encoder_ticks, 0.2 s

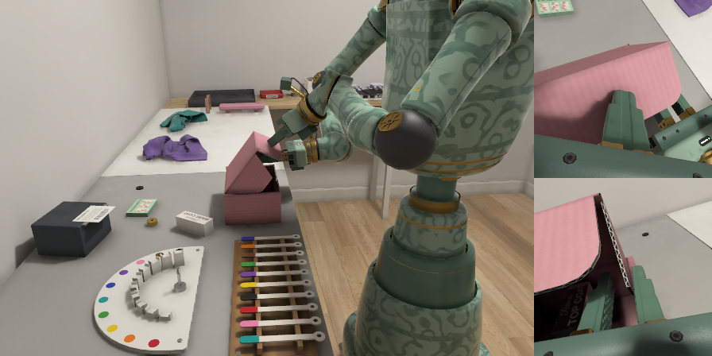R joints 45 23 -104 97 -11 -109 -31, 458 -86 106, 99 -3 -12, -3 -100 -4, 20. L joints 47 31 -77 123 33 -78 -104, 428 0 180, 62 -45 -65, -58 -82 1, 0. Torso joints 391. Base. Camera 479 971 468, -3 -93 -37, -100 4 -2
2562,2315,859,3149,1918,812,1697,20,2582,2396,1176,3444,2424,1155,863,0,391,0,0,2048

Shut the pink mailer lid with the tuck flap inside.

2542,2336,852,3212,1933,761,1695,20,2582,2395,1176,3442,2424,1156,863,3,391,0,0,2048
